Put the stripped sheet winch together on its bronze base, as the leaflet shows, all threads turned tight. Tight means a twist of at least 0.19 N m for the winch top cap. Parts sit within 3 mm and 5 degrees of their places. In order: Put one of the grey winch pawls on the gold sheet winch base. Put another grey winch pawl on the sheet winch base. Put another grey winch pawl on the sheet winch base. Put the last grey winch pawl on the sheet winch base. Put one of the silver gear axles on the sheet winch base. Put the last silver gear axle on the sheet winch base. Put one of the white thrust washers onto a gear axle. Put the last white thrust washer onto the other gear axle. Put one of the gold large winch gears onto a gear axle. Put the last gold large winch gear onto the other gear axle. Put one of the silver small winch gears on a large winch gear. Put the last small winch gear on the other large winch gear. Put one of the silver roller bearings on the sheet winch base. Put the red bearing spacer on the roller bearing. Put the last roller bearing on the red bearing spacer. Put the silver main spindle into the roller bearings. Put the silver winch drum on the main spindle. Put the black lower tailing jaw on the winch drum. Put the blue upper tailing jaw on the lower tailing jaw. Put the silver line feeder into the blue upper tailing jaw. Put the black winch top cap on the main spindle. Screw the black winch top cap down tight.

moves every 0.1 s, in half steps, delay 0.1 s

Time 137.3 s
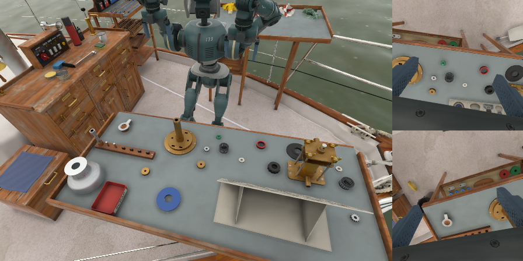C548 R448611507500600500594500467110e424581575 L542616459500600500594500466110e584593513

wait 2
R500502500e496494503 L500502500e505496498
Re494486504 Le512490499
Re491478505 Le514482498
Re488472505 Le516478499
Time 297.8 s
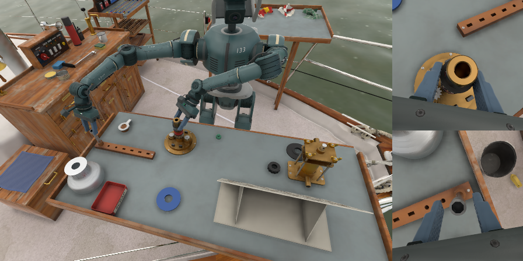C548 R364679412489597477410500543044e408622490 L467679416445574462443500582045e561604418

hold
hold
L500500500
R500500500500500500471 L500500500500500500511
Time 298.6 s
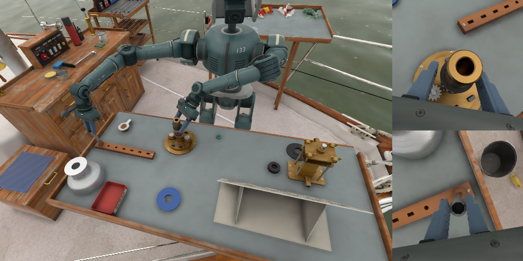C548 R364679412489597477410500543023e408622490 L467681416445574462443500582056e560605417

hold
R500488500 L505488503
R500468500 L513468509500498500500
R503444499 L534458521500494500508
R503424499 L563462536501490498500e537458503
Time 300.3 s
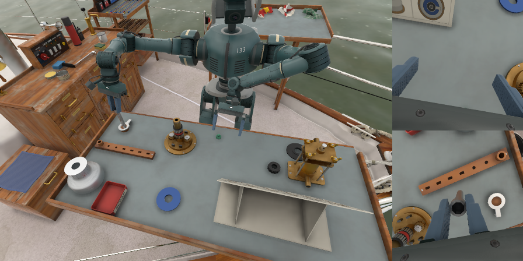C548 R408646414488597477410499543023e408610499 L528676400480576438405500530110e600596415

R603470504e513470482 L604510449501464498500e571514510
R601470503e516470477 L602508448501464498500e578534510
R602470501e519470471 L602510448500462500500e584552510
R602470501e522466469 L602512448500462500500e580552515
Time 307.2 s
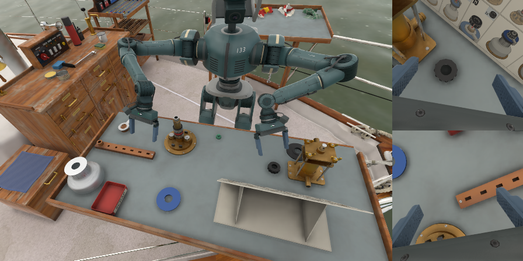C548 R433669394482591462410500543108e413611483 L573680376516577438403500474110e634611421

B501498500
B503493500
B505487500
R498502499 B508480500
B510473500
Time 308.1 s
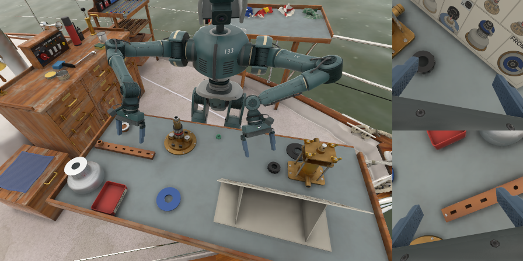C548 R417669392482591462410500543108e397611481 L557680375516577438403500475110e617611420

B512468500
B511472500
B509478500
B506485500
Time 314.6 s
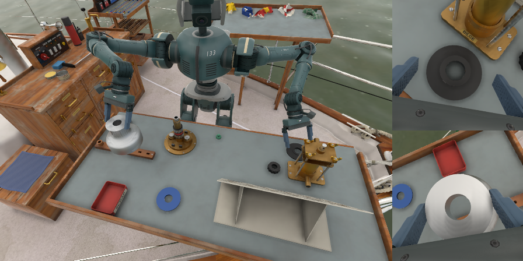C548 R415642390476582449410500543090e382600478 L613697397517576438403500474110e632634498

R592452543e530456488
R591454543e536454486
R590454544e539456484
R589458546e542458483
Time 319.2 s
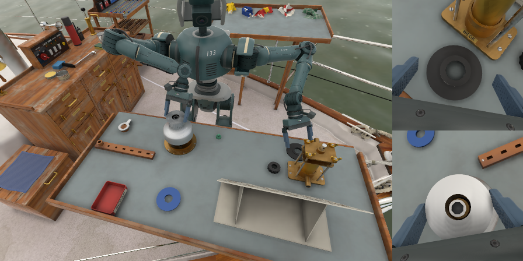C548 R468664415476582448409500542090e413589453 L613697397517576438403500474110e632634498

R501506503
R501506503
R501506503
R501504503
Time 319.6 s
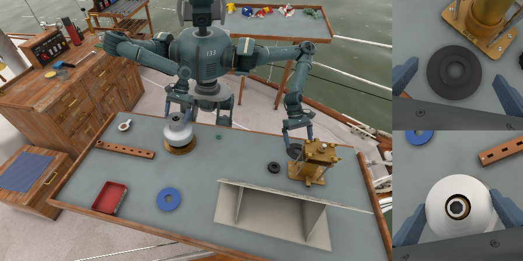C548 R468667416476582448409500542090e413590452 L613697397517576438403500474110e632634498

R502502501
R501500503
hold
hold
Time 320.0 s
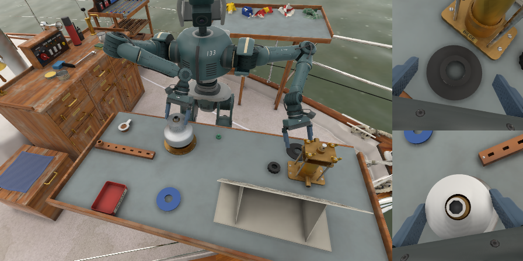C548 R468669416476582448409500542090e414591451 L613697397517576438403500474110e632634498

R501496503
R500510500
R500524500e507512490
R499534502e512516486
R501536503e512518484
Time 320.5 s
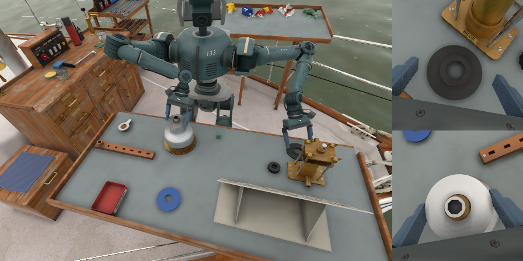C548 R468672415476582448409500542090e414593449 L613697397517576438403500474110e632634498

R501536503e512520484
R500536504e509520487
R499532502e505518489
R498526504e504514493
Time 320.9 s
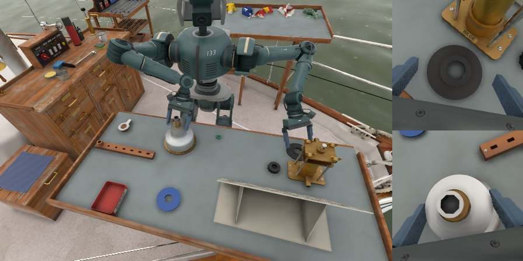C548 R468678415475581447410501543090e417596446 L613697398517576438403500474110e632634498

Re501516494
R498524504
R498508504
R498496504
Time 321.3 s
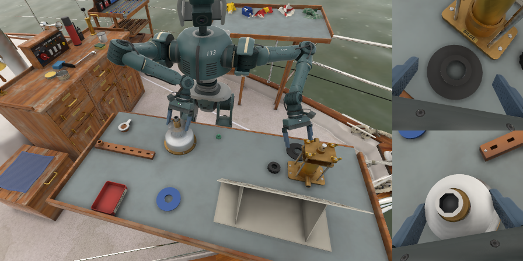C548 R468679415475580446410501544090e417597446 L613697398517576438403500474110e632634498

R499492502
R499492502
hold
hold
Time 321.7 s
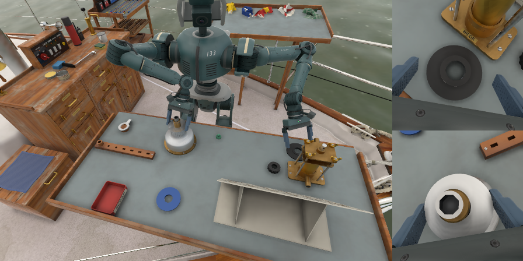C548 R468679416476582448409500542090e416597447 L613697397517576438403500474110e632634498

L504512488
L504522478
L503526477
L504526484
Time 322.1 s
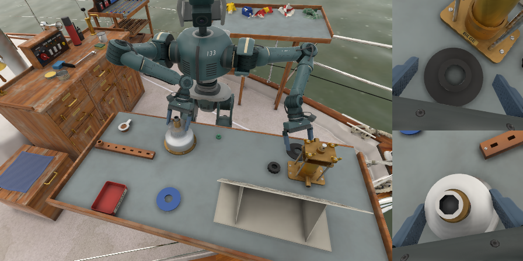C548 R468679416476582448409500542090e416597447 L614700394517576438403500474110e633634495

L502528492
L501528498
L500524500
L499518502
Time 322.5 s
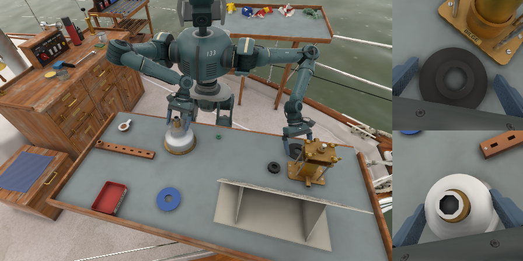C548 R468679416476582448409500542090e416597447 L614706393517577438403500474110e634635490

hold
hold
hold
R498498499499500502511 L501504503501500498485
hold
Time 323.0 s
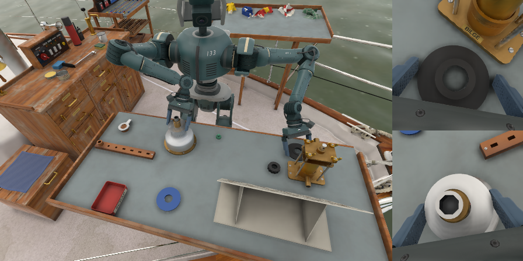C548 R468679416476582448409500542090e416597447 L614707393516576437403500474110e634635490

L504504502503500499500
hold
R498488499e498486508 L501492503
R495462493503500499500e488474521 L499472506501502498500
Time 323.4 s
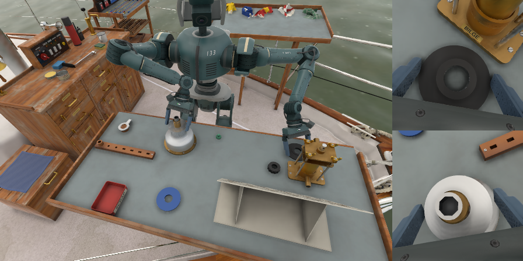C548 R468678415475582448409500542101e416597447 L614707393516577438403500474103e634635489

R479446479504502497496e468472533 L484456514500510500500
R455450460504504497500 L463458529500518500500
R433466456504502497495 L442472532500528500500
R415488469505502498500 L427486522500534500500
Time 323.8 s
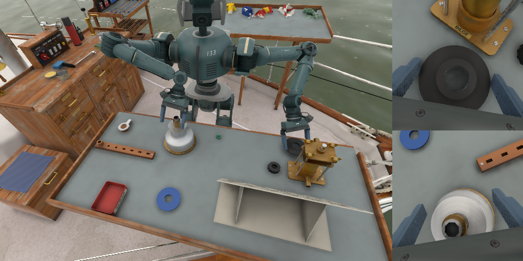C548 R461669410476583450410500544093e410592453 L609699397511577437401500483103e633633495

R405508493505502498494 L415494505500536500500
R403524516504500497500e419522565 L402494485500534500500
R403532530504498497494e422526573 L397490469500528500500
R403536539505498498500e425534579 L398484458499520502500
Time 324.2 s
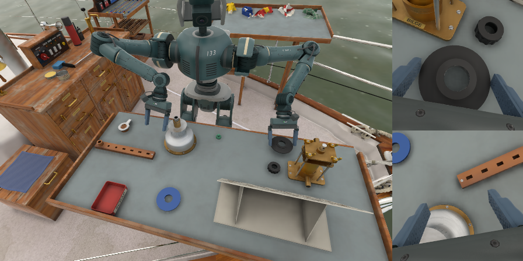C548 R441671409477585453410500544082e394595464 L590698397495577436400500508103e634631492

R406540541505500498500e425554583 L402482454499512502500
R410542542505500498500e425570592 L401484453500506500500
R409542544505498498500e433582603 L398482458
R408540546505498498500e447582612 L397480465500502500500
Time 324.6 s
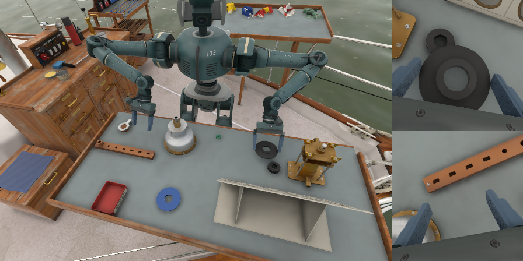C548 R422679418479587456410500543080e378606482 L569695387490577437401500516103e633632469

R411540550505500498497e459574618 L396476475
R413538553504500497500 L396472484
R417538559504498497500 L396468493
R420538567505498498500 L396466502500502500500e429474400
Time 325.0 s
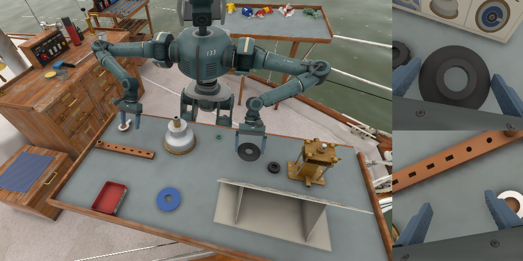C548 R403687429481589458409501542077e369622507 L547689383489577437401500516103e624628442

R429534567505500498500 L397462509500504500500e420472409
R441528565 L399456515500504500500e419472420
R460520549503500499500 L402454523500506500500e414470431
R481510524 L407450530499508502500e414468444
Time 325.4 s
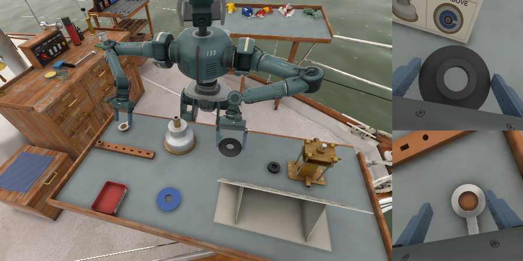C548 R389694443482590461409500542077e372632531 L525681385488577437402500519103e608623422

L411446536499508502500e418464453
L414444542500510500500e417460461
L419442547500514500500e422458473
L422438553500516500500
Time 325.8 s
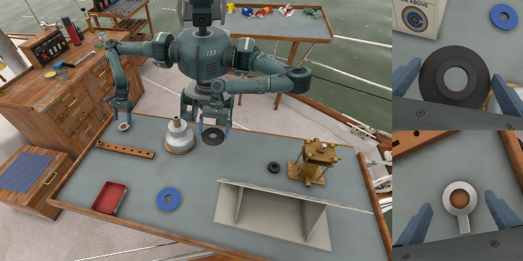C548 R388695444482591461409500542077e373634536 L507670394484577438403500525103e590615412

L425438557500518500500
L425438557500522500500
L420448554500524500500e431460495
L409462549499526502500e421468497
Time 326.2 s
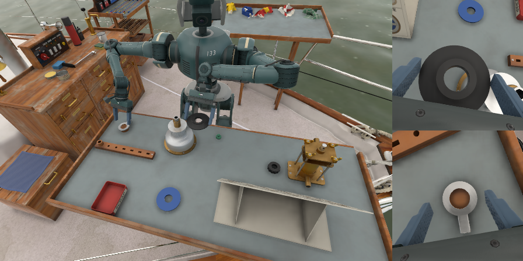C548 R388695444482591462409500542077e373634535 L491657405476577441408501539103e575607408

L403480543499526502500e415482496
R500500500 L404498535502524501500e419496496
L423516524502518501500
L451532514500512500500
